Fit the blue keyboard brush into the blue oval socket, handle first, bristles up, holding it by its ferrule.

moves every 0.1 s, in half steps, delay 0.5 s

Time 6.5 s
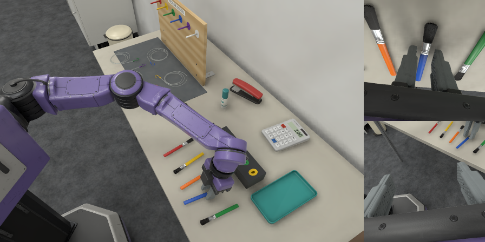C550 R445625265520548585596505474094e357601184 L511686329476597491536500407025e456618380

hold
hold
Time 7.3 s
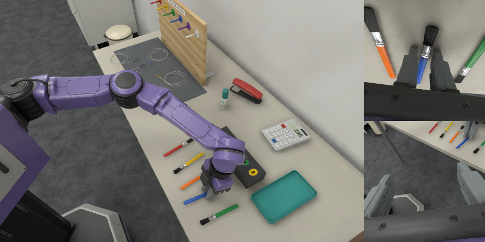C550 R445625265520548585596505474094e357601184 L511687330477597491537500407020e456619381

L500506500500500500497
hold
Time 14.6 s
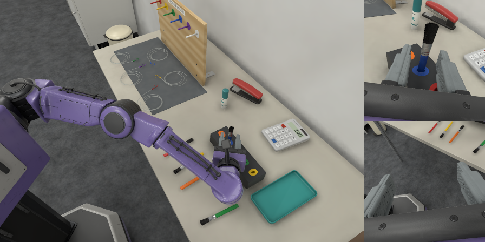C550 R445625265520548585596505474094e357601184 L533666371518525595598500481040e454620355

L470446441500524500500
L463438436500524500500
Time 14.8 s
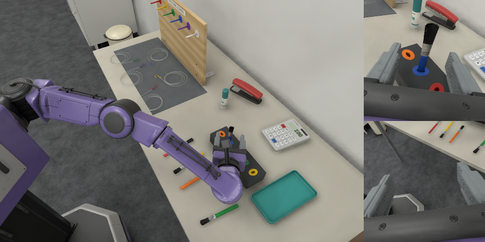C550 R445625265520548585596505474094e357601184 L533666371518526595598500481080e454620355

L461434435500524500500
L462436438500522500500
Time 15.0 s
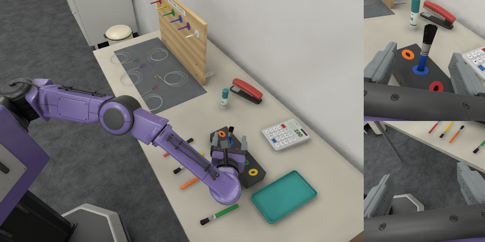C550 R445625265520548585596505474094e357601184 L532665369521526594598500478080e455617355

L468450451500518500500
L477466465500512500500
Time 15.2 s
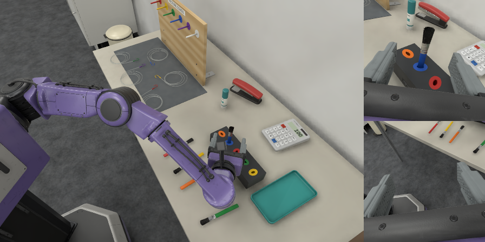C550 R445625265520548585596505474094e357601184 L530659362530525592595500469080e455607358

L490484483
hold
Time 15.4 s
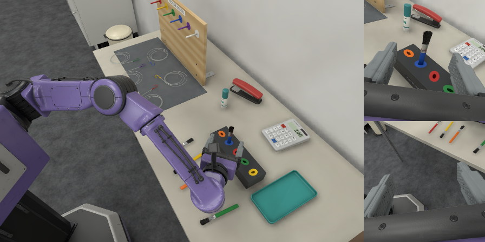C550 R445625265520548585596505474094e357601184 L526653356538526589592500461080e453598359

hold
hold
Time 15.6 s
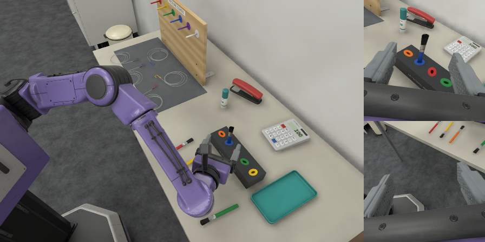C550 R445625265520548585596505474094e357601184 L523648352543526587590500456080e452595359

hold
hold
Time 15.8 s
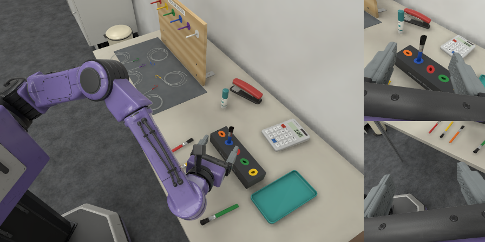C550 R445625264520548585596505474094e357601184 L521645349546526585588500453080e451591359

hold
hold
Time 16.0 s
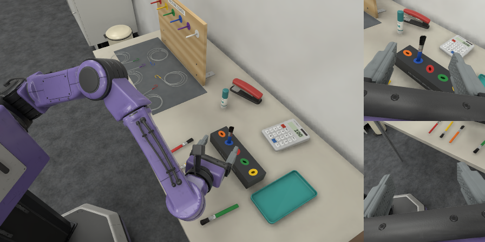C550 R445625265520548585596505474094e357601184 L521645349546526585588500453080e450590359

hold
hold
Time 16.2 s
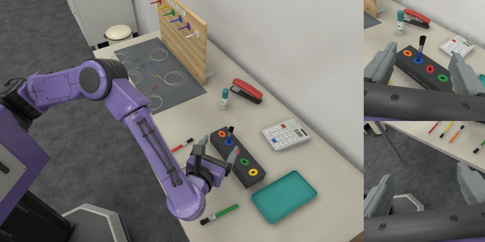C550 R445625265520548585596505474094e357601184 L521645349546526585588500453080e450590359

hold
hold
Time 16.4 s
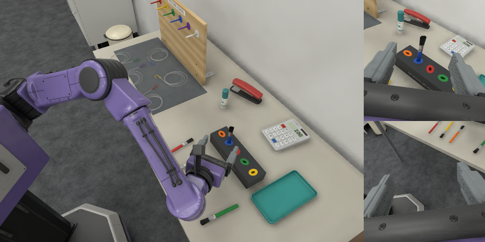C550 R445625265520548585596505474094e357601184 L521645349546526585588500453080e450590359

hold
hold
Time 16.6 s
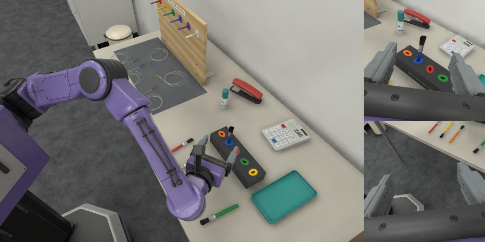C550 R445625265520548585596505474094e357601184 L521645349546526585588500453080e450590359

hold
hold
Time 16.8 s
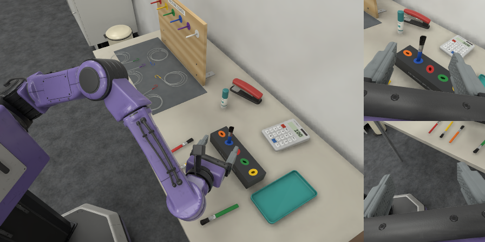C550 R445625265520548585596505474094e357601184 L521645349546526585588500453080e450590359

done
